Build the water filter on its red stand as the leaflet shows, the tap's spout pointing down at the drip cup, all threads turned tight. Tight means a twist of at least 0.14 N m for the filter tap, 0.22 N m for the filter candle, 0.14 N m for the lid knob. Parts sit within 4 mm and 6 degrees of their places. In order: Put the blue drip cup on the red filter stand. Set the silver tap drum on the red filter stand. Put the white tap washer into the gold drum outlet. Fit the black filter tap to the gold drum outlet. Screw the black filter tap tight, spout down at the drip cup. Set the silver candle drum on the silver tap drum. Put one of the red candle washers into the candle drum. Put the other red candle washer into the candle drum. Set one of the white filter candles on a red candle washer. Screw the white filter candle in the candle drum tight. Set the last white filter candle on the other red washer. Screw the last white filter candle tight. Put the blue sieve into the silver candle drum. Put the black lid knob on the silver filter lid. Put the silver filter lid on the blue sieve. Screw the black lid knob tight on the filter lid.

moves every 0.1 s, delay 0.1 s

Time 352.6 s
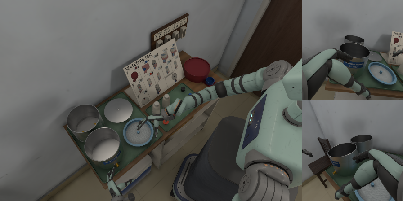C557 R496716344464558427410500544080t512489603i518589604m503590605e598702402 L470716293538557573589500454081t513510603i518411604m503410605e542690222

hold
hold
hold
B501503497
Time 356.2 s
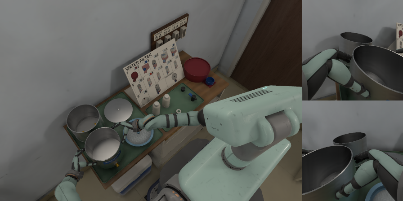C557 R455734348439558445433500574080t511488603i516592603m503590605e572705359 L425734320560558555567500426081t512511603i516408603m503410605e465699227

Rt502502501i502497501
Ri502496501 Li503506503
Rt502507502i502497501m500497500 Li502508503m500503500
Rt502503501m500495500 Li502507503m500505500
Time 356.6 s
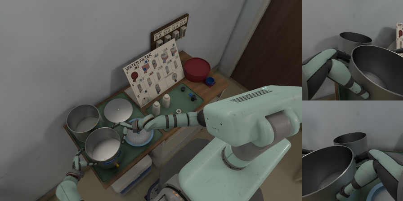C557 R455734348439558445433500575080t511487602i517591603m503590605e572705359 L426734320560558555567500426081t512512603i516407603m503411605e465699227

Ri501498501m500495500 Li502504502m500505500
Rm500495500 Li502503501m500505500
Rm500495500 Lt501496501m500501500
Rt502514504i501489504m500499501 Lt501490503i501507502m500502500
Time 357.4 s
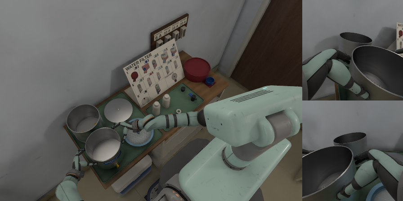C557 R456734348439558445433500574080t509490603i516589604m503583605e572705360 L425733320560558555567500426081t511512603i515410603m503415605e465699227

R499470497e498496507 L504471501
R500456497e497493510 L504457501t506492503
R502447499e496492511 L506448503
R509447506e500490517 L513448510
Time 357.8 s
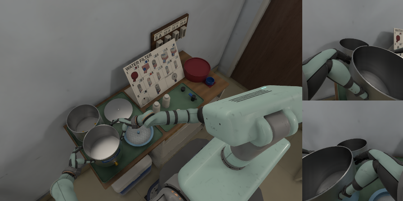C557 R456718348439558445433500574080t506491603i516588604m504583605e571703364 L426717320560558555567500426081t509511603i515411604m503416606e461692222

R518455514e509488526 L522455518
R527470524e521489529 L532470527
R535485531e533492527 L540485535
R539492534e539492525 L543492538t507492503
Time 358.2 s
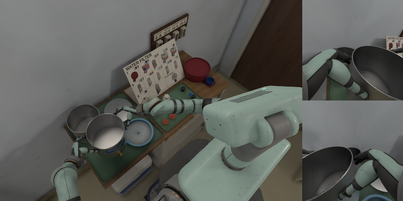C557 R467705359439558446433500574080t506492603i516588604m504583605e581699376 L437705331560558555567500426081t509511603i515411604m503416606e456689223

R540495534e541489523 L544494538e501514526
R539496534 L544495538e505517530
R539495534 L544495537e507518534
R539495533 L544496537e509519537
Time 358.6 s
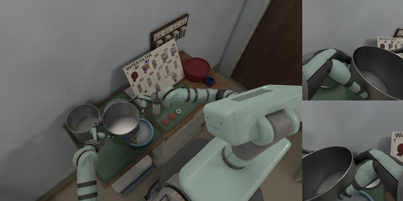C557 R484704375439558445433500574080t506492603i516588604m504583605e600692386 L454704347560558555567500426081t510511603i515411604m503416606e458695235

R539496534 L544496538e512519540
R539496534 L544496538e515518542
R539496534 L544496538
R539496533 L544496538
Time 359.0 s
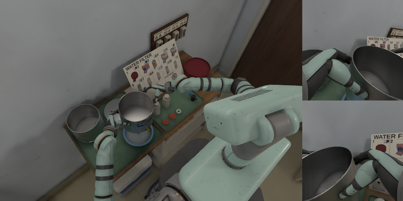C557 R501704392439558445433500574080t506492603i516588604m504583605e618680392 L471704364560558555567500426081t510511603i515411604m503416606e464703252

R538496532 L543495537
R538496533 L543496536
R538496533e524483496 L543496536
R538496533 L543496537e522499541
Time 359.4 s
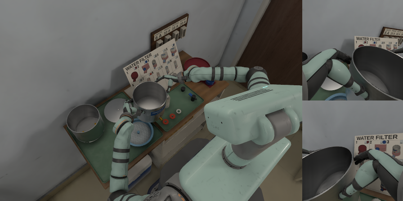C557 R519703408439558445433500574080t506492603i516588604m504583605e631667394 L489703380560558555567500426081t510511603i515411604m503416606e474706270

R537495533 L543495537e509490540
R537496532 L542496536e500483541
R536496532 L542496536t508492503i502503501m499501500e499478541
R534496530 L540496534e501475542
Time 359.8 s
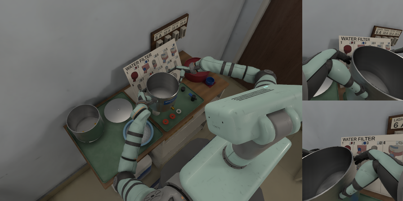C557 R536703424439558445433500574080t506492603i516588604m504583605e638668389 L506702397560558555567500426081t510511603i515411604m503416606e475700287

R532496527 L537496531e507477539
R528496523 L532496527e516484532
R521495517 L526495521t506492503m501500500e520489525
R511496507 L516496511e514494515
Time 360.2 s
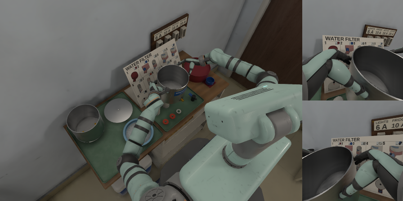C557 R549702437439558445433500574080t506492603i516588604m504583605e639668388 L519702409560558554567500426081t510511603i515411604m502417606e480693300

L507497503e507497507
Le503498504
R496496495
hold
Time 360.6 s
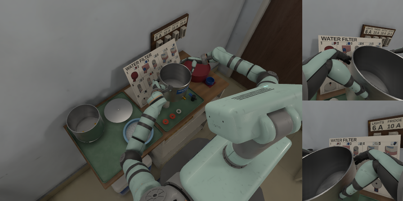C557 R550702437439558445433500574080t506492603i516588604m504583605e639668388 L520702410560558555567500426081t510511603i515411604m502416606e481693301

B500495500
B500486501
B500476501
B501467501
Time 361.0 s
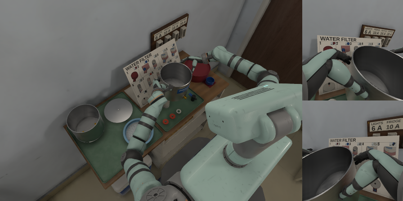C557 R553702440440558446433500574080t506492603i516588604m504583605e643669392 L523702413560558555567500426081t510511603i515411604m503416606e486693305

B501459501
B501452502
B501446502
B501442502
